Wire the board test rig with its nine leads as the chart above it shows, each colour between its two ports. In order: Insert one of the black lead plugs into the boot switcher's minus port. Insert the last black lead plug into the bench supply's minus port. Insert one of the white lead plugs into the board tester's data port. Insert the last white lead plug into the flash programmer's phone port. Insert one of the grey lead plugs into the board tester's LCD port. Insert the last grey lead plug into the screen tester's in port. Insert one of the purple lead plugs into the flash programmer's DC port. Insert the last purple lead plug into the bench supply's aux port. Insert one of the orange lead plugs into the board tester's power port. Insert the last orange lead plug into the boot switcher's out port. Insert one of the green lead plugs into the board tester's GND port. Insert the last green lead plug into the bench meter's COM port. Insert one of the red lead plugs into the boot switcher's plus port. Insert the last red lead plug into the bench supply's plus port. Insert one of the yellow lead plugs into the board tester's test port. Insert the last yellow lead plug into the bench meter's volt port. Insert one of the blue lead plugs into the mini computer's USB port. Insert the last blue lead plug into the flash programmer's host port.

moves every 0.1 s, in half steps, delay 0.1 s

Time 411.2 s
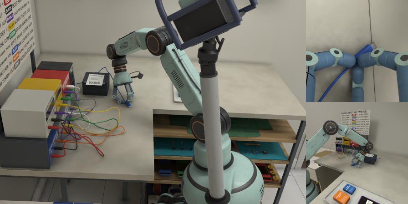C530 R483703594525584453442474423005t500489631i508504631m490508632e517611563

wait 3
Rt500502499
hold
hold
R500506496
R500500496
R501490497
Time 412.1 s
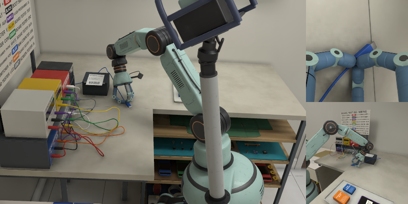C530 R483703593525584452442473423003t500490631i506503630m491506631e517611563

R502478499t500503499i498499499m503497498
R500468500i497499499m504497498
R500464500t500504498i497498498m505497497
R500464500t500503499i497499499m504497498
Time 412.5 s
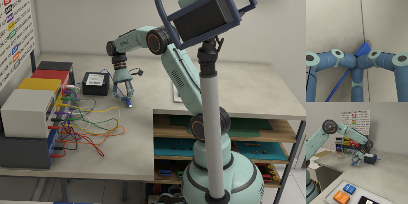C530 R483696593525584452442473423001t500491631i506503630m492505631e518609561

R500466500t500504498i496498498m505496496
R500478500t500505497i495497497m507495495
Rt500506497i494496496
Rm508495494
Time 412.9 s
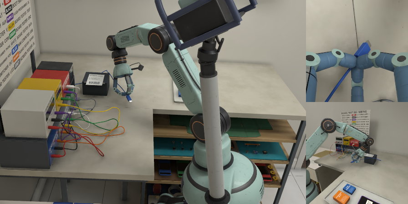C530 R483692593525584452442473423000t500491632i505503630m492505632e519607560

Rt500506496
R500504500
R500522500
R500540500
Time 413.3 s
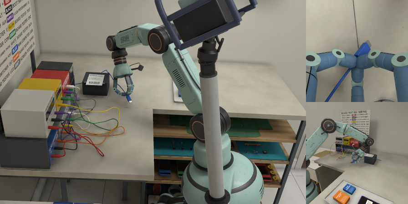C530 R483694593525584451442473423000t500491632i505503631m492505632e518608561

R500548500
R500546500
R500528500
hold
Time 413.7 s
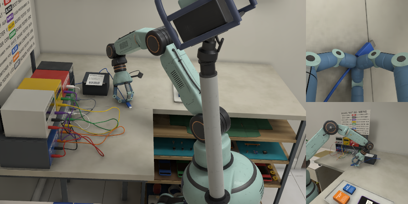C530 R483702593525584451442473423000t500492632i505503631m493505631e517611563

hold
Rt500502499i497498498m503498498
Ri498499499
Rt500499500i501500500m500500499
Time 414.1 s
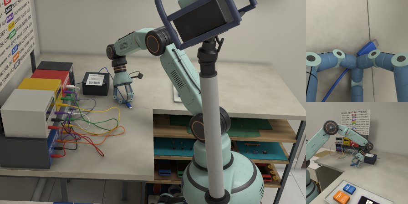C530 R483703593525584452442473423000t500492632i506503631m493504631e517611563

Rt500494500i506503501m495503500
Rt500491501i509505502m492505501
Rt500492501i508505502
Rt500493501m494503502
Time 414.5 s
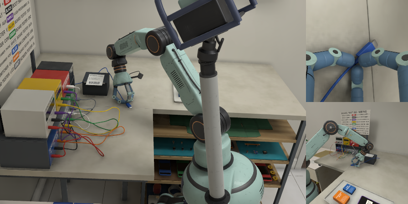C530 R483702593525584452442473423014t500485632i513507632m487508632e517611563

Rt500495501m495502501
Rt500496501i501501500
Rm497501501
Rt500497502
hold
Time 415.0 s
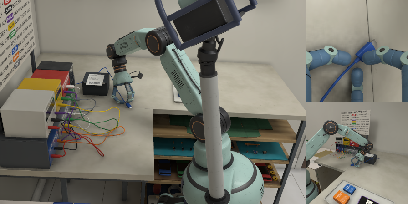C530 R483702593525584452442473423021t500482632i515509633m484510632e517611563

hold
Rm498500501
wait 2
R501500497500492500500m499499501
R500498496500486500500t500498502
R501500493498488501500
R503504492498492501500
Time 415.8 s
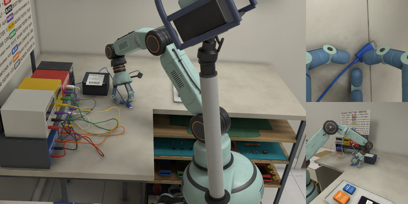C530 R484702592528584454447473419022t500480634i515509633m483509633e516610562

R502512495t500500501m501500500
R501516497t500500501
R499516498t500500501m501500500
hold
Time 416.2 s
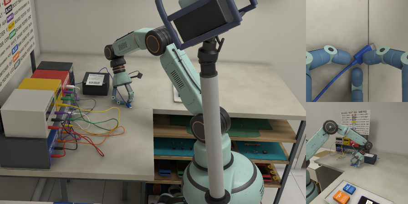C530 R484702592529584455449474418020t500482632i515509633m485510633e516610561

hold
R499514494t500504501i495497500m504497500
R501512493
Rt500505500m504497500
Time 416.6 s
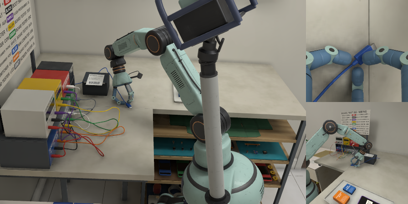C530 R484702592529585455449474418013t500485632i512507633m488508632e516610561

Rt500504500i495497499m504497500
Rt500504500i495497499m504497500
Rt500504501m504497500
Rt500501499i497498498m502497498
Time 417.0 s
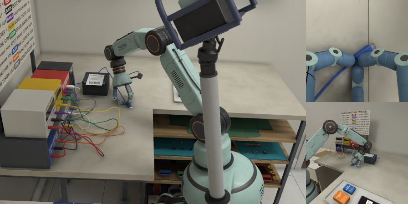C530 R484702592529584455450474418007t500488633i509505633m491507633e516610561

Rt500502498i496498497m504496496
Rt500504498i494497497m505495496
Rt500504498
hold
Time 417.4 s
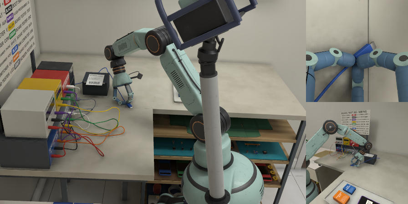C530 R484702592529584455450473418005t500488632i507504631m491506633e516610561

hold
R499502498
R499494498t500503498i497498498m505496496
R501486497t500504498i496498498m506496496
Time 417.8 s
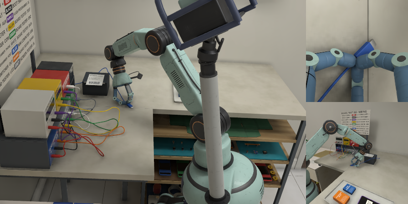C530 R484702591529584454450473418001t500489632i505503630m492505632e516610561

R502476499
R500470500t500504498
R498464501t500504498
R500462500i495498497
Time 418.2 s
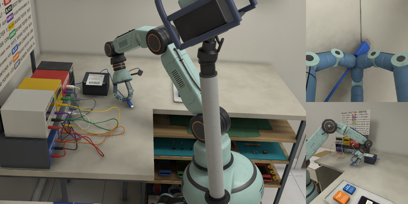C530 R484696591529584454449473418001t500490632i505503631m492505632e518608559

R500464500
R500478500
hold
hold
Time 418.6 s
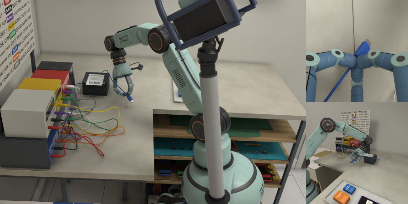C530 R484691591529584454449473418000t500490632i505503631m492505632e519606558

R500476500t500505496i494497496m508495494
R501452502503504501500t500506496i493496495
R502438517512514505500m509495493
R502434535520524508500
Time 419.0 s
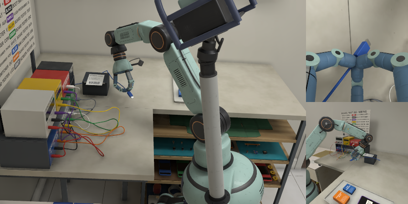C530 R484682593525586456446475420000t500490632i505503631m492505632e522603556

R504444556522532509500
R504460574520536508500
R504468583517540507500
R504470583517542507500t500507496i492496495m510494493
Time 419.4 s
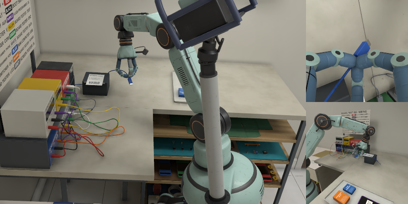C530 R484672608509593465427483434000t500490632i505503631m492505632e527601558

R504470580517540507500t500508495i491495494m511493492
R504470580517540507500t500509494i490495492m512493490
R503470581517542507500t500510493i489494491m513492489
R503470581516544510500
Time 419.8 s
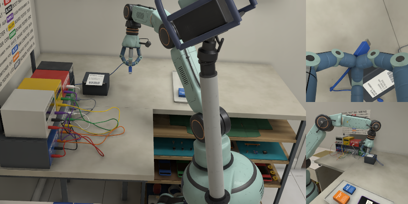C530 R485665627495597477411485458000t500491633i505503631m492505633e529604564

R503470581514544511500
R503470581514542511500
R503470581513542512500
R502470580512542514500
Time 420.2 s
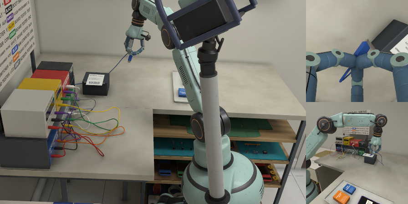C530 R485658645481598491403480487000t500491633i505503631m492505633e532608572

R503470581512542514500
R504470580513540516500
R504470580512540519500
R509470580510540520500
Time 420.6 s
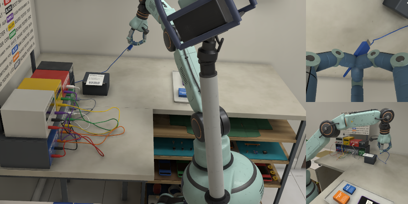C530 R486651663469595506406469516000t500491633i505503631m492505633e535614581

R519470578509540518500
R534468572507542519500
R554468558501544520500
R568472542496546518500
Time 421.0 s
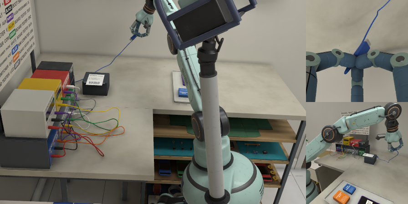C530 R493645679461590521421456542000t500491633i505503631m492505633e540619588

R580478525487548515500t500508494i490495493m512493491
R582482508483548515500t500509494i489494492m513492490
R586486497480548514500t500510493i489494491m513492489
R589486491480548514500t500509494i490494492m512493490
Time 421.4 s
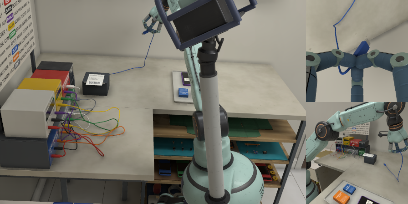C530 R511640682459588525449455573000t500491633i505502632m493505633e549612584

R587488490482546513500t500510493i488494491m514492489
R589490489483548515500i489494492m512492490
R588490487485546514500i488494490m514492488
R586488488487544513500
